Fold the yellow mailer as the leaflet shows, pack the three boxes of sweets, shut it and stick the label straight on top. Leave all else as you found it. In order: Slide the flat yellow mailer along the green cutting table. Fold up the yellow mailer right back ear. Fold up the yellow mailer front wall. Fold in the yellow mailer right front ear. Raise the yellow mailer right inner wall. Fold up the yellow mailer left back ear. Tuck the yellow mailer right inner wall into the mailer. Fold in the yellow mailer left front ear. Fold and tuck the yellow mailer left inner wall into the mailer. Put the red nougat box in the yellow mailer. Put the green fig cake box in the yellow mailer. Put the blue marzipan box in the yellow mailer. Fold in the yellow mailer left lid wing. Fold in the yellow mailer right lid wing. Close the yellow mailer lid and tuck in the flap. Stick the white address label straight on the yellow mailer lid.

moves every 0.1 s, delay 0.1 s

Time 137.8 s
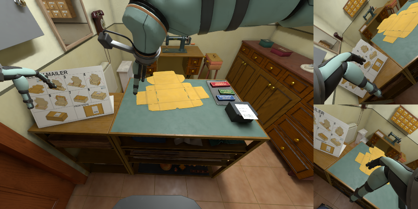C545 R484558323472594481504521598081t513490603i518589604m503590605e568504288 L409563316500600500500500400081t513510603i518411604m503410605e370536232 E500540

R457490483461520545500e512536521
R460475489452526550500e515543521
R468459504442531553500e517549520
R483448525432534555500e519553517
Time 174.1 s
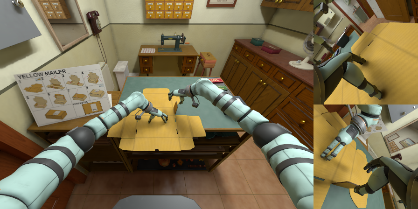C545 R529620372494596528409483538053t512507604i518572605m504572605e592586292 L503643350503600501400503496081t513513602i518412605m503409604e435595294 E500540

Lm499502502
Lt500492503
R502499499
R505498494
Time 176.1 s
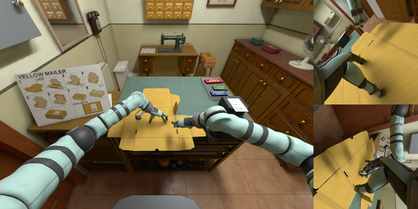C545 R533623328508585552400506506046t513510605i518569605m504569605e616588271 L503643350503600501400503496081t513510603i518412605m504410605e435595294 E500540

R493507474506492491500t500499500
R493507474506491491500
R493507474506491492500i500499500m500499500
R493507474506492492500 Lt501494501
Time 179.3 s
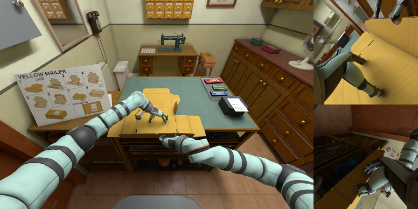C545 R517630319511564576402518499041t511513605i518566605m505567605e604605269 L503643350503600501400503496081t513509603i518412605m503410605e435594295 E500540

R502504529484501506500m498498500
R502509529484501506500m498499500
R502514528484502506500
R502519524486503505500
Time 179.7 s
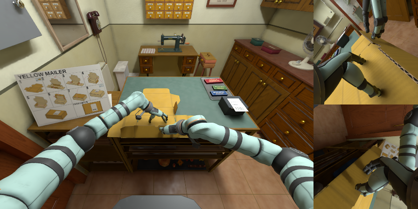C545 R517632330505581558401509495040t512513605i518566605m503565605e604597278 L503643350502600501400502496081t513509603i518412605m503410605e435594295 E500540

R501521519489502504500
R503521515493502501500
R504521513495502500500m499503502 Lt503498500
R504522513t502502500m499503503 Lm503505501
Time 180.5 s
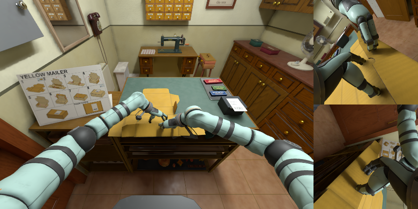C544 R516635337500590544400502496039t512512604i518565605m503562603e601594284 L503643352503600501400503496081t513507602i518412605m503411606e436595297 E500540

Rt499500500i500500499m499509504 Lm502504501
Rm499510504 Lm501503501
Ri500499500m500511504
R500505502m500512503
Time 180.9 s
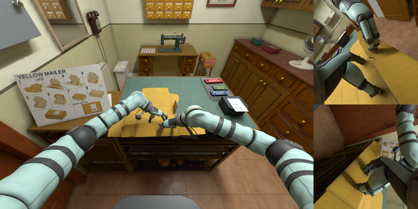C545 R516635336499590544400501496039t513513605i518567605m503562605e601594282 L503643351503600501400503496081t514507603i518412605m504412606e435594294 E500540

Rm501512503 Lt500499501m501502501
Rm500513503 Lm500501501
Rm501514503
Rm501515503 Lt500499500
Lm500499500
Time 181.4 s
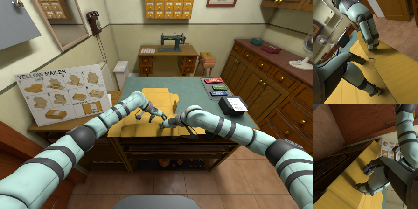C545 R516635336499590544400501496039t513513605i518566605m503563605e601594282 L503643350503600501400503496081t514507603i518412605m504413606e434595294 E500540

Rm501516503 Lt500499500
Rm501517503
Lm500499500
Rm500517502 Lt499499500
Lm500498500
hold
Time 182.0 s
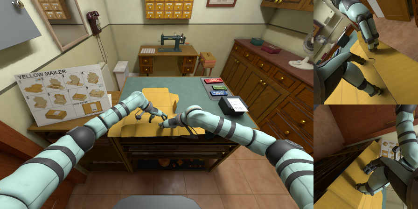C545 R516635336499590544400501496040t513513605i518566605m504566605e601594282 L503643350502600501400502496081t514507603i518412605m504412606e435595295 E500540

Lm500498500
hold
Lm500497499
Rm499513502
Rm499512502
Lm500498500
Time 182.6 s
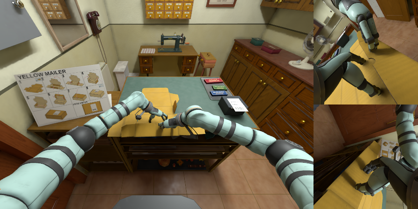C545 R516635336499590544400501496041t513513605i518566605m504568605e601594282 L503643351502600501400502496081t513507603i518412605m504410605e435594295 E500540

L499503500
Rm499511502
Lm500500501
Rm499510503
hold
hold
hold
Rm499510502 Lm500501500
hold
hold
Rm500509502 Lm500502500
Lm500502501
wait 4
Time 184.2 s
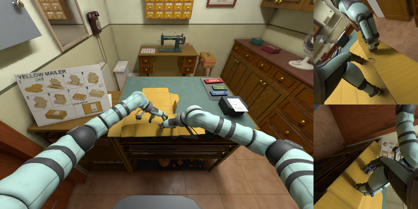C545 R516635336499590544400500496041t513513605i518566605m503567606e601594282 L503643351502600501400502496081t513507603i518412605m503410605e435594295 E500540

Rm499508502 Lm500503500
Rm499508501
hold
Lm500503501
hold
hold
Rm500507502
Lm499504501
hold
hold
Rm499506503
hold
hold
hold
Lm500504501
hold
Lm500505501
Rm500506502
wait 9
Lm500506501
hold
hold
Lm500506502
Rm499505501
hold
hold
Lm501505501
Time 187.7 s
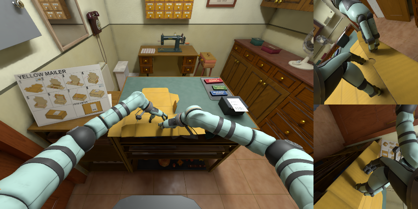C545 R516635336499590544400501496041t513513605i518566605m503566605e601594282 L503643350503600501400503496081t513507603i518412605m503411606e435594295 E500540

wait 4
Rm500505503
Lm500505500
hold
Lt499498500
hold
hold
Rt500502500i500499500m500502501 L498505500m500504501
R501506503t500501500m500501501 L498507500m500503501
R501507504 L499509500
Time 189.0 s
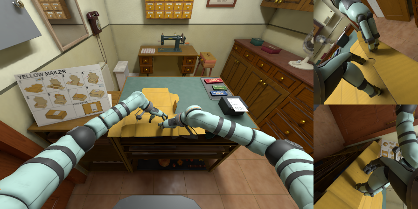C545 R516635336499590544400501496040t513514605i518566605m504566605e601594282 L503643351502600501400502496081t513507603i518412605m504411605e435594295 E500540

R502508506500500498500t500499500 L499511500t499499500
R504511508500500497500
R505514511 L498511501
R505517512498501497500m499501502
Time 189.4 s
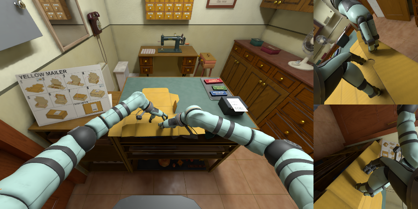C544 R516636338499589545400501495039t513514605i518565605m504566604e601594283 L503643351502600501400502496081t512507602i518412605m503411605e436595296 E500540

R505519513497501497500 Lm502503501
R505520513m499500503 Lt502499501m502502502
R505521513497502498500 Lt504499501
Rm499500504 Lm503502502
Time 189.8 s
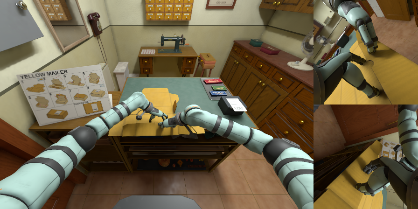C544 R516636339499590544400502494039t513514604i518565605m504566604e600594286 L503643352502600502400502496081t510507602i518412605m502411605e436595297 E500540

Ri500501500 Lt505500500m503502501
Lt506500500
Lt506500500
Ri500502500m499500505 Lt507500501
hold
Lt507500500m503501500
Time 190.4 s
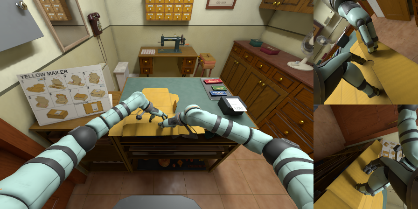C544 R516636339499590544400502494040t513513604i518565605m503566604e600594286 L503643353502600502400503496081t511507603i518412605m503411606e437595298 E500540

Lt508500500
Ri500499500m499501505
Lt509500501
hold
R507516511497503499500m499502506 Lm501501501
R507510507496505501500 Lt508499500
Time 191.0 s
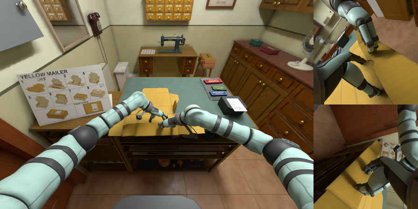C544 R516636339498590544400501494040t513513604i518565605m503565604e600594286 L503643353502600502400502496081t512507603i518412605m505411605e437595298 E500540

R507501498498506504500 Lt507499500
R507491487500505505500 Lt505498500m499501501
R504485478498503505500m500499501 Lm499501501
R502482473495500505500m500498499 Lt501498500m497501501
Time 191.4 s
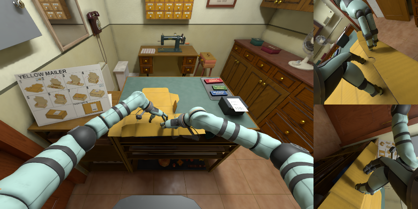C545 R517633333494590544400493499042t513513605i518565605m503569610e605595278 L503643351502600501400502496081t518509603i518412605m507411605e436594295 E500540

R502481476490498504500m500498498 Lt499497500m496501501
R501481482485498502500m500499498 Lt498497501m497501502
R500485489485499501500m501499497 Lt498497501m497501502
R500489494488499500500 Lt497497501m497501502
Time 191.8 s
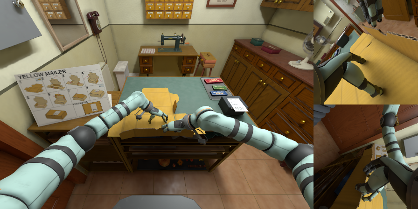C545 R518625323488594531401488499040t513513605i518565605m503566608e610589278 L503643351502600501400502496081t518509602i518412605m506410605e435594295 E500540

R501494498493499500500m501500498 Lt496497500m496501501
Rm500500499 Lm496501501
R500500501 Lt495497500m496501501
Lt495497500m496501501
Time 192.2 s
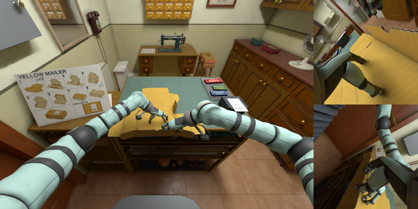C545 R518622321487597521401487499040t513513605i518565605m504565606e610585280 L503643351503600501400503496081t517509602i518412605m505410605e435595295 E500540

Lt494497500
hold
R500500502 Lt493497500
R499501503 Lm496502501
Lt492496500
R500500502
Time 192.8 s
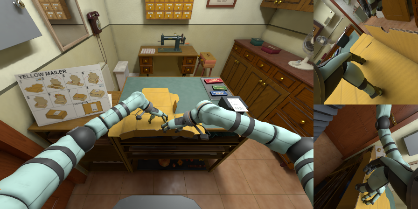C545 R518622321487597521401487499040t513513605i518565605m503565605e610586280 L503643351503600501400503496081t516509602i518412605m504410605e435595295 E500540

hold
Lt492496501
Lt491496501m496502502
hold
Lt492495500
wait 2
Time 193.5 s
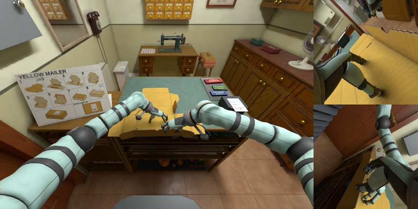C544 R518622321487597521401487499040t513513605i518565605m503565605e610586280 L503643351503600501400503496081t513509602i518412605m503410606e435595295 E500540

Lt492496500m497502501
hold
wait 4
Lm497502500
hold
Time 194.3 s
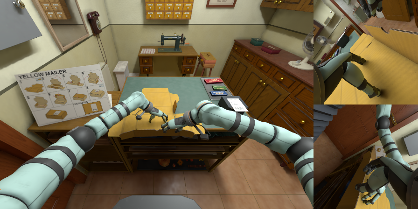C544 R518622321487597521401487499040t513513605i518565605m503565605e610586280 L503643351503600501400503496081t511508602i518412605m503410606e435595295 E500540

Lt495497500
hold
Lt498498500
hold
Lt499498500
Lt500498500m499501502
hold
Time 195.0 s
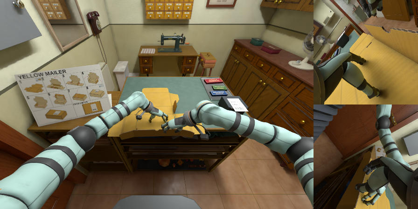C545 R518622321487597521401487499040t513513605i518565605m503565605e610586280 L503643351502600501400502496081t510507602i518412605m503410605e435594295 E500540

Lt501498500
hold
Lt501499501
Lt502499501
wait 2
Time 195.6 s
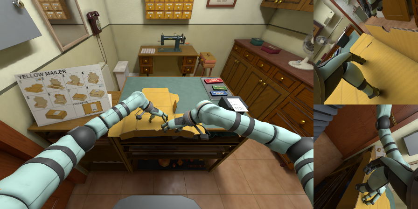C545 R518622321487597521401487499040t513513605i518565605m503565605e610586280 L503643351503600501400503496081t511507602i518412605m503410605e435594295 E500540

Lt503499500
hold
Lt504499500
hold
Lt504499501m498502501
hold
Lt505499501
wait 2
Lt506499500
hold
Lm497501501
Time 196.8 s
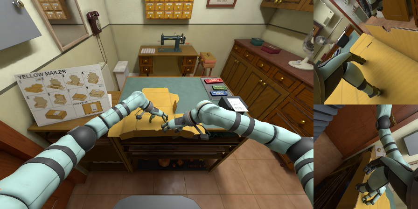C545 R518622321487597521401487499040t513513605i518565605m503565605e610586280 L503643351502600501400502497081t512507602i518412605m504410605e436594295 E500540

hold
Lt506499500
hold
Lt507499500
hold
hold
Lt508500501
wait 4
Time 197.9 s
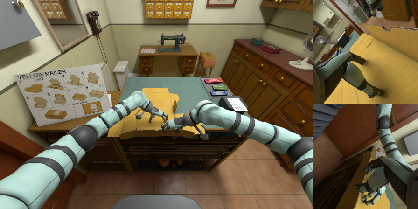C545 R518622321487597521401487499040t513513605i518565605m503565605e610586280 L503643351502600501400502497081t512507603i518412605m504411605e436594295 E500540

hold
hold
Lm496501501
hold
hold
Lt507499500m497501501
hold
Lm498501501
hold
Lm499501501
hold
Lm499502501
Lt506500500
Lm499502501
hold
hold
hold
Lm500502501
Lt505499500
hold
hold
hold
Lm500503502
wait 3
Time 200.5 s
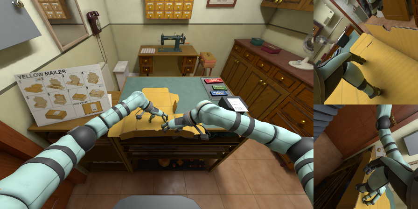C545 R518622321487597520401487499040t513513605i518565605m503565605e610586279 L503643351502600501400502496081t513507602i518412605m503410605e436594295 E500540

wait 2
Lt504499500
Lm500504501
hold
Lt504499501
hold
Lm500504502
hold
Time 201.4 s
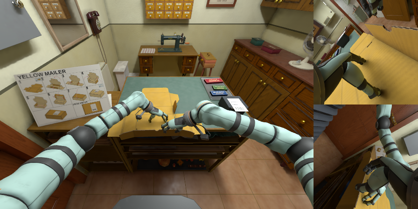C545 R518622321487597520401487499040t513513605i518565605m503565605e610586279 L503643351502600501400502496081t512508602i518412605m503410605e435594295 E500540

hold
hold
hold
hold
hold
hold
Lm500505501
hold
hold
hold
Lm501505502
hold
hold
hold
hold
hold
hold
hold
hold
hold
hold
Lm500505502
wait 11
Lm500506501
hold
hold
hold
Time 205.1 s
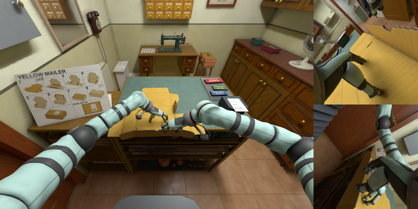C545 R518622321487597520401487499040t513513605i518565605m503565605e610586279 L503643351502600501400502496081t513508602i518412605m503410605e435594295 E500540

hold
hold
hold
hold
hold
hold
Lm501505502
hold
hold
Lm501506502
hold
hold
hold
hold
hold
Lm500506502
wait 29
Lm501506501
hold
hold
hold
hold
Lm500506502
hold
hold
hold
hold
hold
hold
hold
hold
hold
hold
hold
hold
R504500498499504501500i500501500m500501500
